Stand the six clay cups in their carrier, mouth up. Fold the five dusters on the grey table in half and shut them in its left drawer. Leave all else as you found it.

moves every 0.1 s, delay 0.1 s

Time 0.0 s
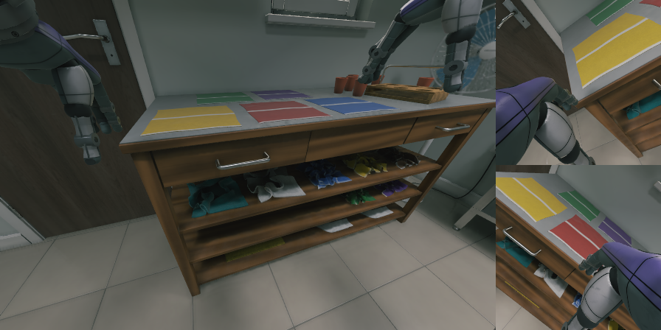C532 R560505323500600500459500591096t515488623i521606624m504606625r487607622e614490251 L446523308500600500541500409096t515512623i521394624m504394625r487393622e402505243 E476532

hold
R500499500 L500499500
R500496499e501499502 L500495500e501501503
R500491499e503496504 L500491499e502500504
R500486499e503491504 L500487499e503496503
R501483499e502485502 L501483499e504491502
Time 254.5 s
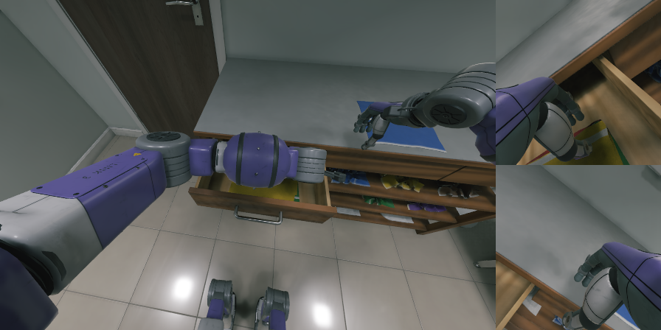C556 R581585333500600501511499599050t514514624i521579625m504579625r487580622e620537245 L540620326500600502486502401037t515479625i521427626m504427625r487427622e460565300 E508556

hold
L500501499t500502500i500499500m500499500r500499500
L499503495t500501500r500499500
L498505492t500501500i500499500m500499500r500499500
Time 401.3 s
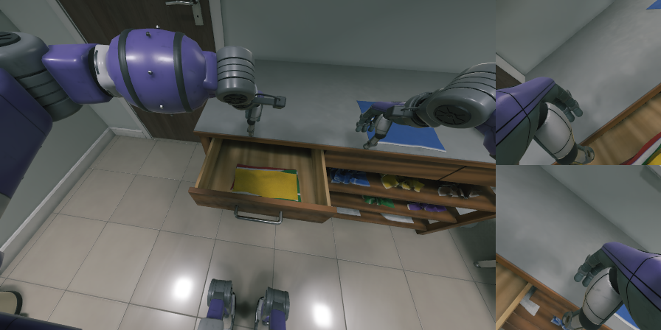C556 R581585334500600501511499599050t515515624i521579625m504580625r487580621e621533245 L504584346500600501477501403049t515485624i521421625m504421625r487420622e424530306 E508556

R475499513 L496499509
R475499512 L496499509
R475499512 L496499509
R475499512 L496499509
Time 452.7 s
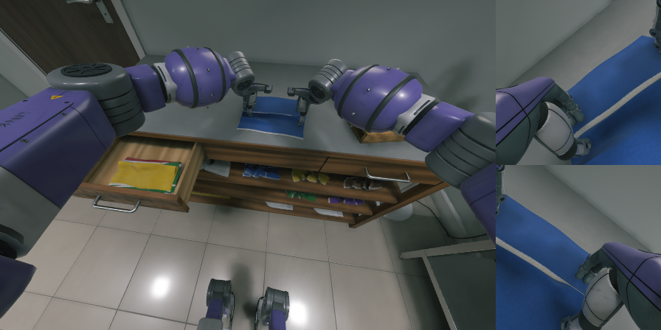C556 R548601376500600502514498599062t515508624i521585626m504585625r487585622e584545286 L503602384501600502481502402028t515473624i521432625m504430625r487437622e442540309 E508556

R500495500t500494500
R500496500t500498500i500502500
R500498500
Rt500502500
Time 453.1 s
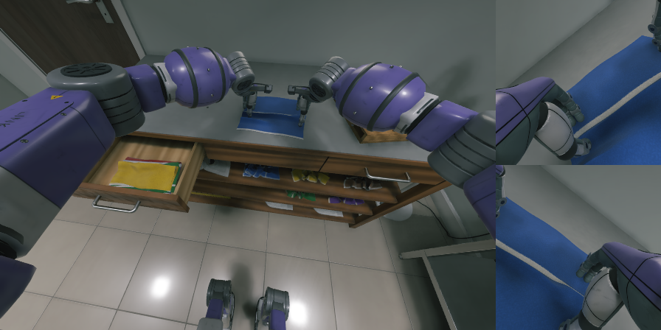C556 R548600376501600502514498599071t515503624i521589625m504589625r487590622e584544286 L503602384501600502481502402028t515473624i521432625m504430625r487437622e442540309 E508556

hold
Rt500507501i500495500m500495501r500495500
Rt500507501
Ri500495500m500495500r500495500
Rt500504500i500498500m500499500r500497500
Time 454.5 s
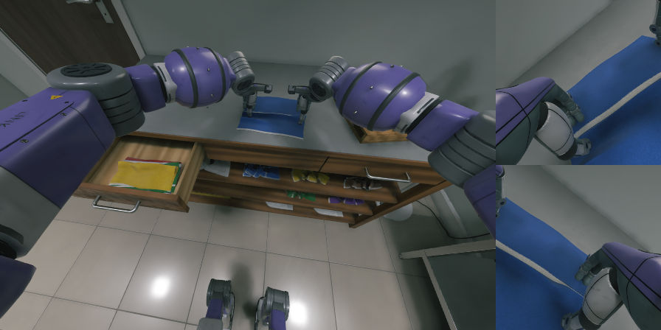C556 R548600376501600502514498599055t515512625i521582625m504582625r487583622e584544286 L503602384501600502481502402028t515473624i521432625m504430625r487437622e442540309 E508556

R500506501t500503500i500498500m500499500
R500505500t500497500i500501500m500499500
R500503500
Rt499493500i500501500
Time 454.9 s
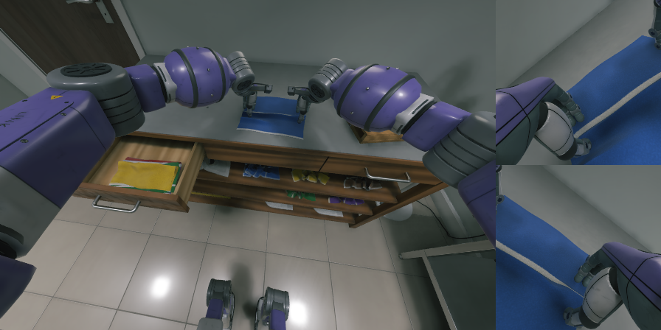C556 R549601377501600502514498599045t516520624i521578625m504580625r487580622e583545287 L503602384501600502481502402028t515473624i521432625m504430625r487437622e442540309 E508556

Rt499493501
Rt499492501
Rt499492501
Rt499491500
Rt499497500i500497500m500497500r500497500
Rt500504500m500499500r500494500 Li500499500r500497500
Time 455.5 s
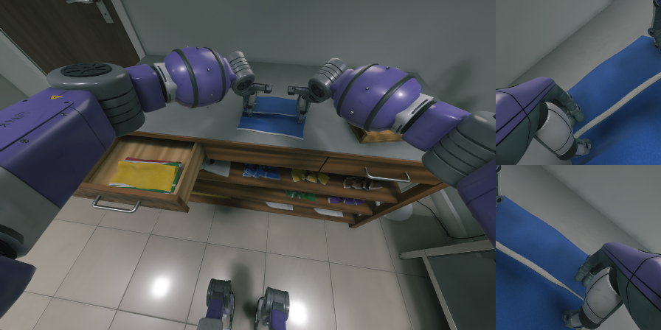C556 R549601377500600502514498599048t515517624i521579625m504579625r487580622e583545287 L503602384501600502481502402028t515473624i521432625m504430625r487437622e443540309 E508556

Rt501515498i500493499m500496499 L499502499r500495500
R500503500t502526495i500487498m500493499 Lt500503500i500498500r500493500
Rt503533491i500483497m500491498r500498500 L500502499t500502500i500501500m500501500r500497500
Rt502526491i500485497m500490498r500495500 L500502499t500498500m500500501r500503500
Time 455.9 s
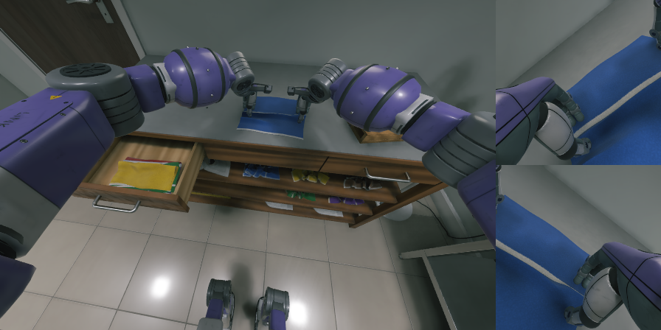C556 R548602377500600502514498599031t516527623i521571624m504575624r487574622e583545287 L502602384501600502481502402028t516473624i521430625m504430625r487432622e442540310 E508556

Rt501515494i500489497m500490498r500492500 L500502498t500491499i500505499m500502500
Rt500506498m500492499r500492500 Lt501481495i500511498m500505499
Rt500507498i499492498m500493499r500494500 L500502498t503472489i499516495m500509497r500502500
Rt500508498i499490498m500493499r500496500 Lt503477490i499514495m500510497r500502500
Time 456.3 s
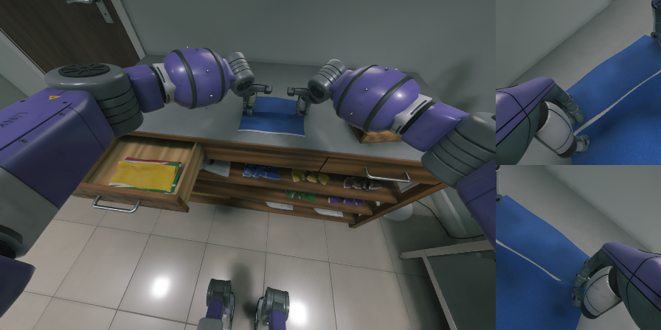C556 R548602377501600502514498599001t518547617i521561623m504566623r487566622e583545287 L503602384501600502481502402016t516464622i521436624m504431625r487434622e442540309 E508556

Rt500506498i499491498r500497500 L499501498t502486494i500510497m500508498r500504500
Rt500503499i500492498m500495499r500497500 Lt501489496i500509498
Rt500508497i500489496m501493498r500497500 Lt502487495i500512497m500503500r500504500
Rt500508497 Lt501489495m500503500r500504500
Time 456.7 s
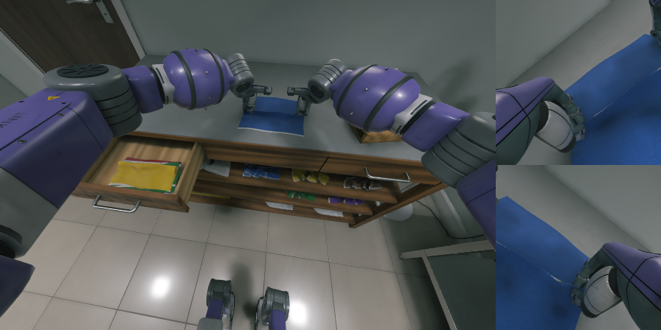C556 R548602377501600502514498599000t517547618i520561624m504564624r487562622e583545287 L502602383501600502481502402000t517453619i521440624m504441622r487438622e441540309 E508556

Rt501513495i500486496m500492498r500498500 Lt502485493i499515495m500504499
Rt501514494i500485495 Lt502484492i499516494m500505499r500503500
Rt501514493i499484494m500491497r500498500 Lt502483492
Rt501515493i499483494m501490497r500498500 Li499517494r500502500
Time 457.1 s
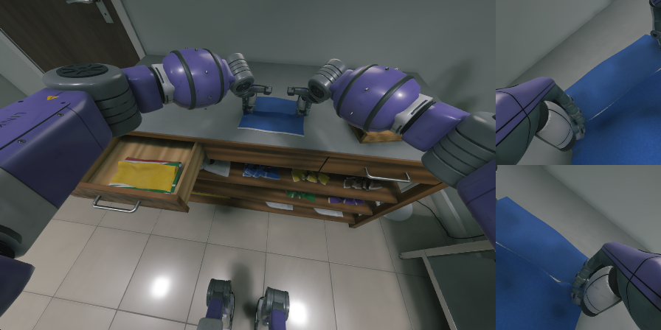C556 R548602377501600502514498599000t518548619i521561625m504563625r487559622e583545287 L502602383501600502481502402000t517453620i521440624m504443623r487442622e441540309 E508556

Lt502482491m501504499
Rt501515492i499482493r500499500 Li499518493m501505498r500502500
Rt501516492m500491497r500498500 Lt502481490
Li499519493m500505498
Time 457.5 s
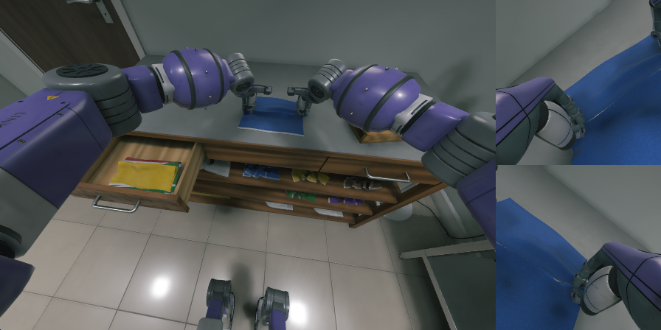C556 R548602377501600502514498599000t518548619i521561625m504560624r487557622e583545287 L502602383501600502481502402000t517452620i521440625m504444623r487444622e441540309 E508556

Ri499481493
Rt501517492 Lr500501500
Rr500499500 Lt502480490m500506498
Rt501517491m501492497
R501501499t501518490i499480492r500499500 L500500500
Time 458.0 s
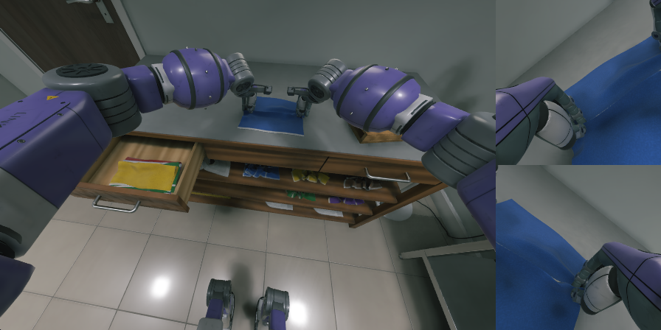C556 R548602377500600502513498599000t518549620i521561625m504558625r487555622e583545287 L502602383501600502481502402000t517452620i521441625m504444624r487446622e441540309 E508556

R501498499 L500497500i498520492r500501500
R501494500r500499500 L500493500t502480489m501506497
R500490500i499479492m500492496 L500490500
R500487500 L500487501r500501500
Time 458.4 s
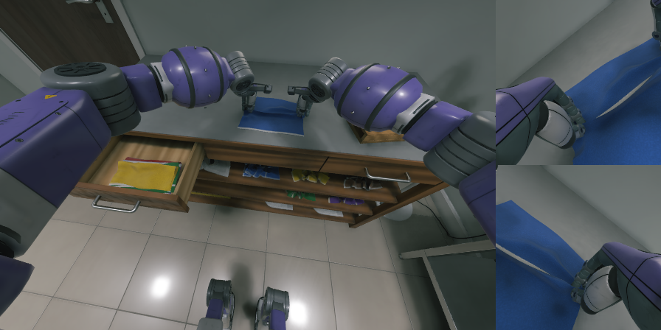C556 R549601377501600502514498599000t518549620i521561626m505557625r487554622e583545286 L502600383501600502481502402000t516452621i519440626m504446623r487447622e441539309 E508556

R500484500 L500484501i501521491
R500481501 L500481500
R500479500t501519490r500499500 L500479499
R500477500e503486501 L500477500
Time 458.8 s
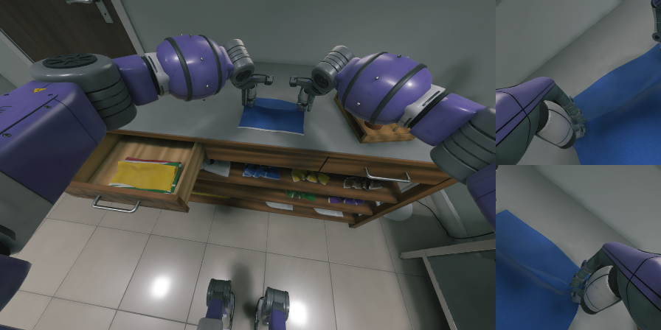C556 R548594377501600502514498599000t518549620i524560626m504556624r487554622e584542287 L502594383501600502481502402000t517452621i522441626m504445624r487448622e440536310 E508556

R500476500 L500476500
R500476500 L500476500
R500477500 L500476500e500485502
R500477498 L500477498
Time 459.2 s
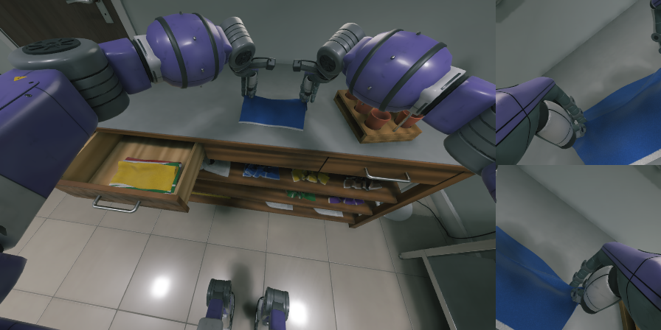C556 R548584377501600502514498599000t518549620i524560626m504556624r487553622e585537287 L502584383501600502481502402000t517452621i522441626m504445624r487448622e439532310 E508556

R499477495 L499477495
R498477490 L498479490
R498478486 L498478486
R498481482 L498480482
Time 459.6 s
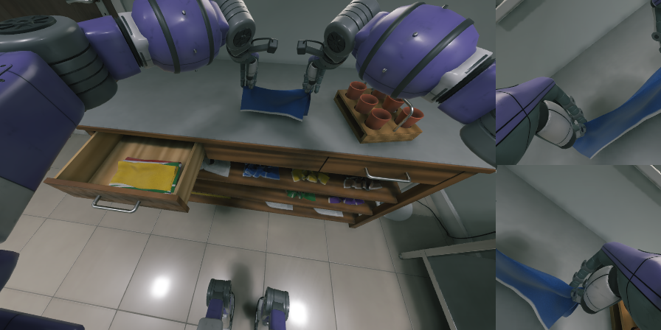C556 R548575375501600502514498599000t518549620i524560626m504556624r487553622e587533287 L502575381501600502481502402000t517452621i522441626m504445624r487448622e436526310 E508556

R497485481 L498485481
R497490481e512493492 L497490481
R497495481 L497495481
R498497481 L497497481
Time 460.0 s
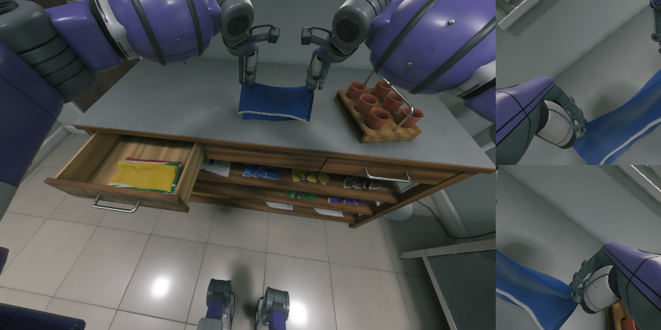C556 R547568367501600502514498599000t518549620i524560626m504556624r487553622e592530284 L501568373501600502481502402000t517452621i522441626m504445624r487448622e431523309 E508556

R498498480 L498498480e488496496
R497498479 L497498479e488496496
R497498478 L497498478e489496496
R496498478 L497498478
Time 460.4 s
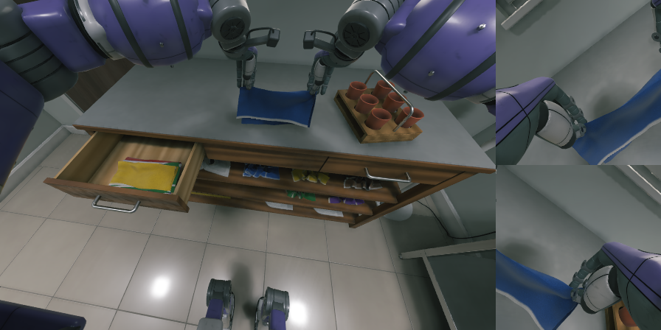C556 R546567359501600502514498599000t518549620i524560626m504556624r487553622e596529280 L500567365501600502481502402000t517452621i522441626m504445624r487448622e426522307 E508556

R497498478 L497498478
R497500477 L496500477
R497499476 L497499476
R496499474 L496500474
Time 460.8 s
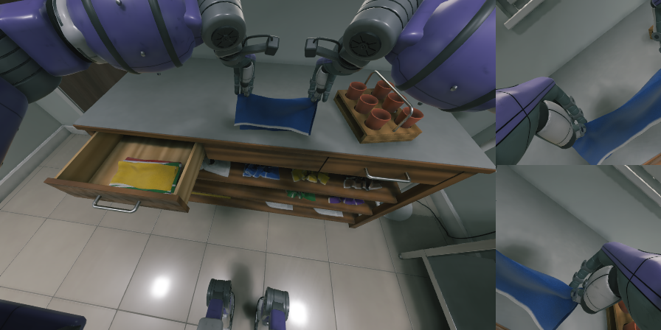C556 R545566349501600502514498599000t518549620i524560626m504556624r487553622e600530277 L498566355501600502481502402000t517452621i522441626m504445624r487448622e421522305 E508556

R496500473 L496500473
R497500480e506497494 L497500480e493496497
R499500491 L499499491
L500500498
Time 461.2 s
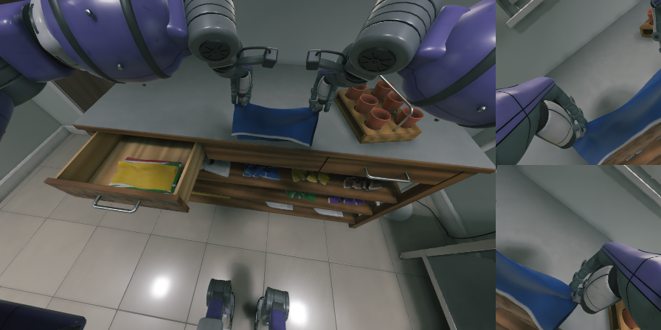C556 R543566339501600502514498599000t518549620i524560626m504556624r487553622e604530274 L497566345501600502481502402000t517452621i522441626m504445624r487448622e418521303 E508556

hold
hold
hold
hold
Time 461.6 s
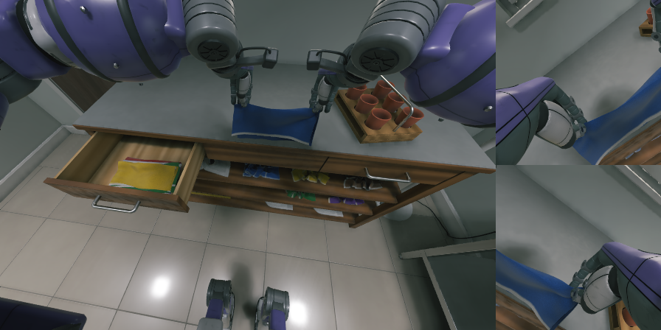C556 R543566339501600502514498599000t518549620i524560626m504556624r487553622e604529273 L497566344501600502481502402000t517452621i522441626m504445624r487448622e417521303 E508556

hold
hold
hold
hold
